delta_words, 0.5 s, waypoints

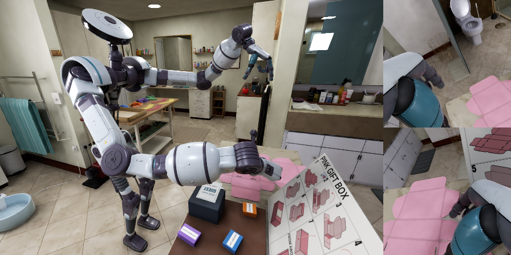R 283 454 613, 4 60 80, 89 34 -30, 76, tips 21 -10 153, 22 118 155, 8 54 93. L 357 106 956, -8 99 -9, -94 -4 34, 78, tips 22 10 153, 22 -123 154, 8 -55 93. Base. Camera 585, -1 38 93, 100 3 0

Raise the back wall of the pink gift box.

R right 3 down 21 near 1 tipaway 0 close 25t500518500i500481500m500500500 L right 23 down 130 away 8 tipnear 12 ccw 4 tipleft 10 close 22t499486500i499519501m500501500 B500500500
